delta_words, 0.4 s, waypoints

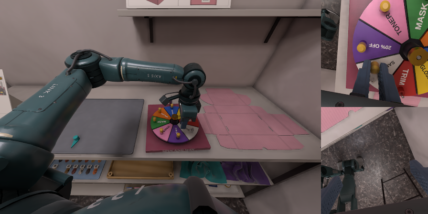R 471 245 118, 0 100 0, 96 0 -27, 110. L 94 340 295, 0 100 0, 4 1 100, 14. Base. Head 16 40. Camera 1297, 0 64 77, 100 0 0

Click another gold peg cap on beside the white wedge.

R right 0 tipaway 0 L right 46 down 12 away 4 tipaway 0 close 14 B500500500
